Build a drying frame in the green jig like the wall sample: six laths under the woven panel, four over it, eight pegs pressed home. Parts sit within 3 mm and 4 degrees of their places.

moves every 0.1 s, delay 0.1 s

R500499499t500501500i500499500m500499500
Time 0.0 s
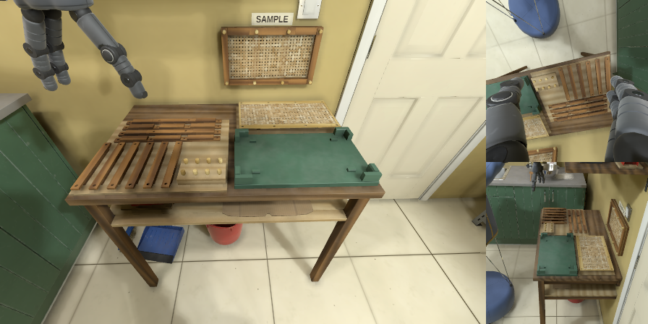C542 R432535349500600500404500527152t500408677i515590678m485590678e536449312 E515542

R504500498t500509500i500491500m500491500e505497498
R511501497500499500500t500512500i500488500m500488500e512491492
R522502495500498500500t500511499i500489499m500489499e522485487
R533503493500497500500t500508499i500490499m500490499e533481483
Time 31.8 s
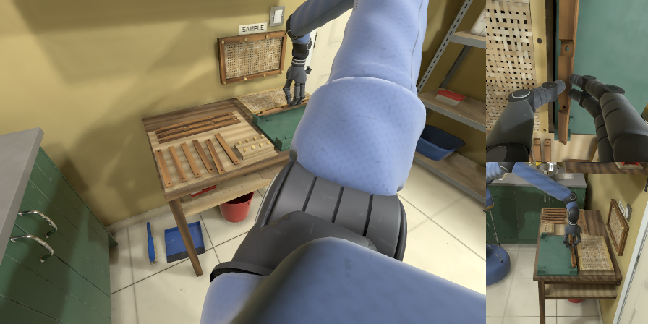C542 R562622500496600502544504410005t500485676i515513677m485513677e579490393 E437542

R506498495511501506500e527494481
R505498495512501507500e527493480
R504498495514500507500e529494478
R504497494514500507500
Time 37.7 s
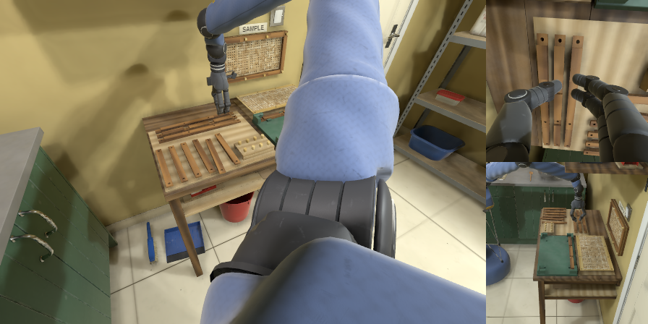C542 R472618478498600504544504410017t500479676i515519678m485519678e551488403 E437542

R452502488498500500500
R456507489
R467513490
R480515494
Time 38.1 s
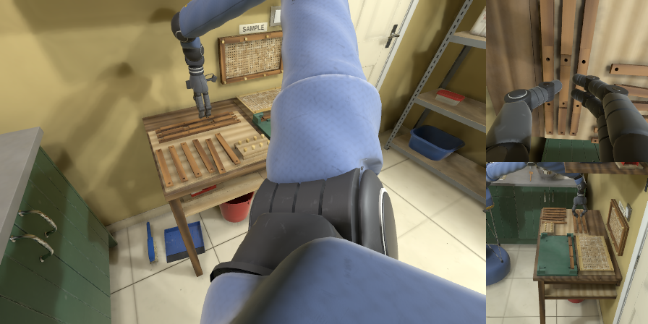C542 R451622473500600501544501410017t500479676i515519678m485519678e531490407 E437542

R491513497500500501500
R497508498
hold
R500499498
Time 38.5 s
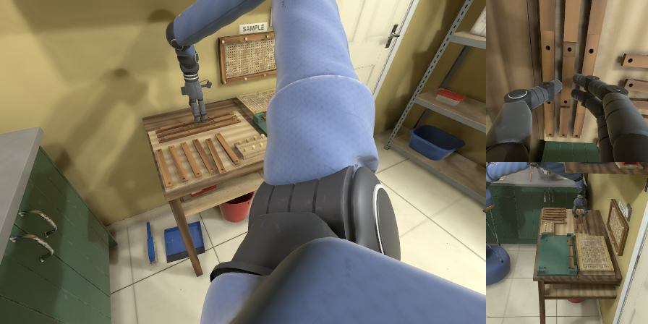C542 R448627472499600501544501410017t500479676i515519678m485519678e528492408 E437542

hold
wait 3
R501498499
hold
R501498498
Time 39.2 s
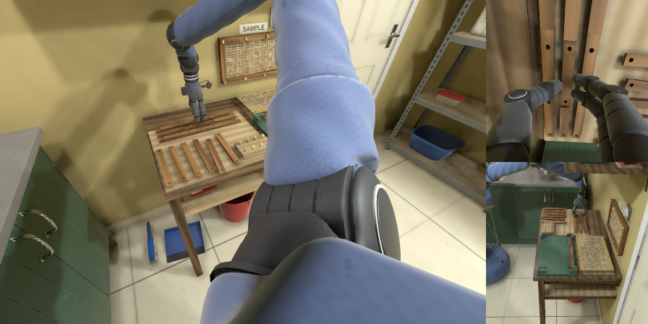C542 R448627472499600501544501410017t500479676i515519678m485519678e528492408 E437542

hold
hold
hold
R501502498
R502507498
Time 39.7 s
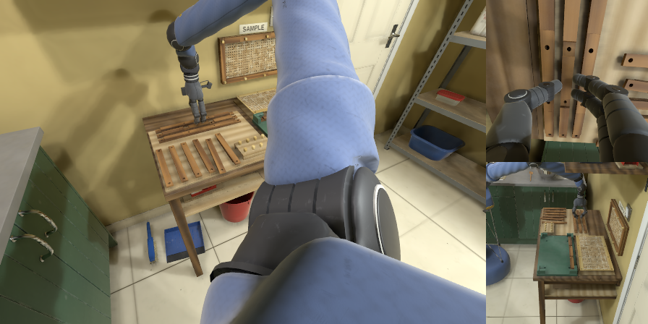C542 R448628472499600501544501410017t500479676i515519678m485519678e529493408 E437542

R502509499
R501507499
R501503499
hold
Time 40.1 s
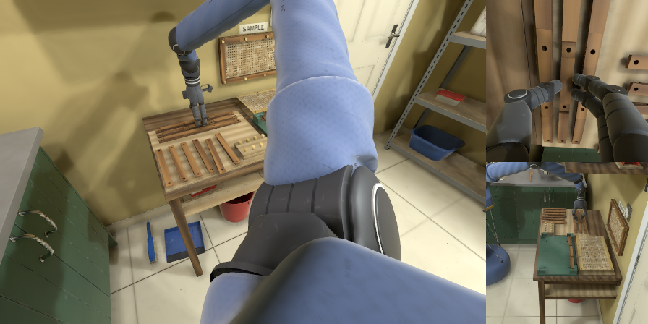C542 R448631472499600501544501410017t500479676i515519678m485519678e528494409 E437542

hold
R500498498
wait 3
R500498499
hold
R500498498
hold
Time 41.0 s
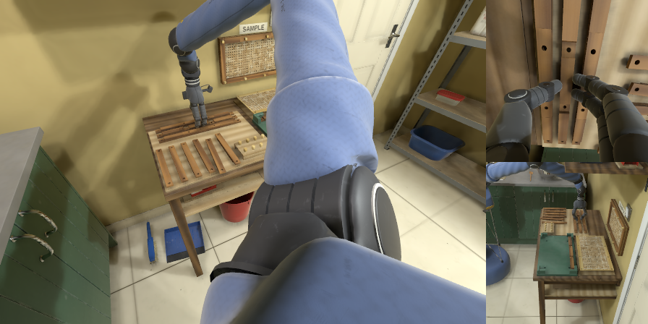C542 R448632472499600501544501410017t500479676i515519678m485519678e528494409 E437542

hold
R501499497t500495500i500506500m500506500
R502500495
R503501494
R503502494t500498500i500504501m500504501
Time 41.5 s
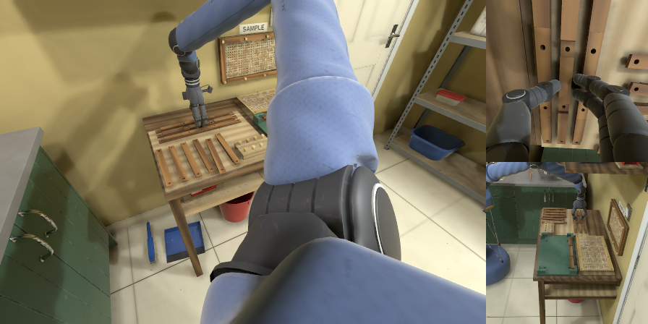C542 R448632471499600501544501410023t500476676i515522677m485522677e529494409 E437542

R503503494
R503503495
R501502498i500503501
R500500500
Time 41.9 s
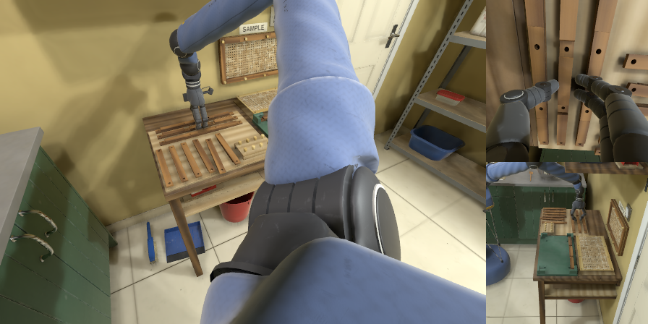C542 R449633470499600501544501410028t500474676i515524678m485524678e530495409 E437542

hold
hold
hold
Rt500505500i500495500m500495500
hold
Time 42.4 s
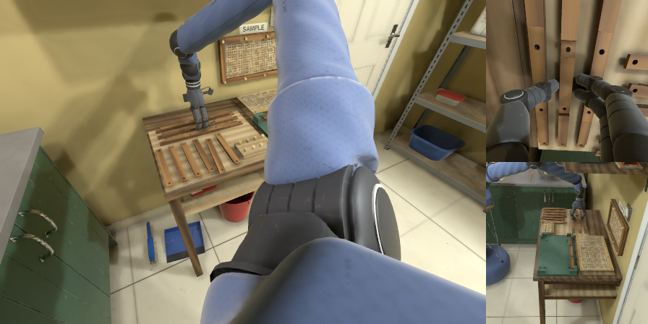C542 R449633470499600501544501410027t500475677i515524678m485524678e530495409 E437542

Rt500505500i500494500m500495500
R500498499t500498500i500494500m500495500
Rt500503499i500497499m500497499
Rt500510496i500494497m500494497
